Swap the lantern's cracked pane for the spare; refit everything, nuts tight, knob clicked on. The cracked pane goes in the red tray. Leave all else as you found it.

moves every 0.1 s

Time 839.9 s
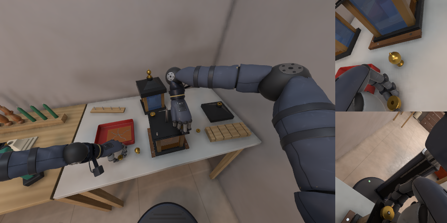C545 R514604328500600500517500401015t512532623i523564625m505560623r490540561l479540555e571540314 L436645312500600500437499423018t515471624i524439626m506437625r490457557l478458551e361559255 E500545

R502499499500554500500t507524491i499488497m500494498r500501497l500501498 Lt501493498i499504498
R502499499500554500500t507516495i498492498m500496499l500501498e543496484 Lt501494499i499503499m500502500l500500501
R502500499500554500500t507511497i498495498m501499499r500501497l500501498 Lt501495499i499502499m500501500r500501502
R502500499500554500500t507508498i499496499m501500500l500501498e543492477 Lt501494499i499503499m500502499l501501502
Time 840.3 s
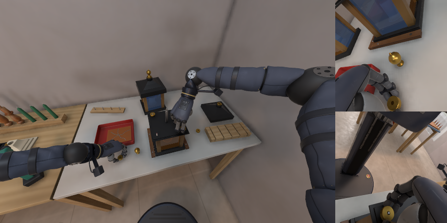C545 R514604328501600500443501418017t512531623i524564625m506562624r490541558l478541552e588539308 L436645312499600499437499423019t515472624i524438625m506437626r490458557l478458552e361559256 E500545

R502500498500554501500t506505499i499497499m500501500r500501498e540486474
R501500498501554501500t506508498i499495499m500499500r499502499
R501500498501553500500t505515496i499492498m500496499r499501500e526474473 Lt501493498
R500500498500551501500t506523492i498488496m500492497e511463476 Lt501492498
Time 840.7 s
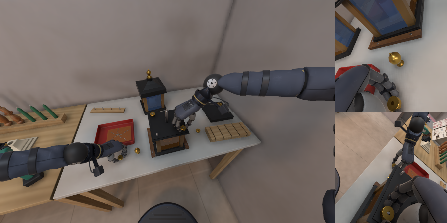C545 R514604329501600501402501482018t514530624i524565625m506562624r490543556l478542551e601531298 L436645312499600499437499423019t515472624i524438625m506437625r490458559l479459553e360559256 E500545

R500500497500545501500t506524492i498487496m500492497 Lt501491498i499504499m500503499r499499499l500499499
R499499497500531501500t506523492i498486496m500492497 Lt501490498i499505499m500504499r499499498
R499499497500519501500t506522492i498487496 Lt501489497i499506498l500499498
R499500498500515500500t506520494i498489497m500494498 Lr500499498
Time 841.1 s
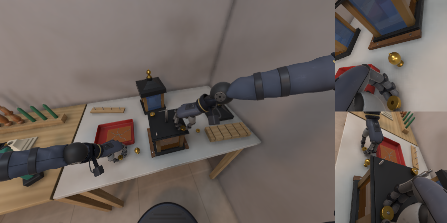C545 R514604329500600500404500529016t514531624i524564625m506561624r489542556l478542551e598515291 L436645312499600499437499423019t515471624i523438625m506437625r490457557l478458552e360559256 E500545

R499500498500514500500t506516495i498491497m499496498r500501499 Lt500492498i499505499m500503499
R499500498500513500500t506513496i498493498m499497499e476472494 Lt500493499
R499500498500513500500t505510498i499494499m500499500e484483496 Lt500494499
R499500498500513500500t505508498i499495499e491490497 Lt500495499i500504499m500502499r500501501l500500501
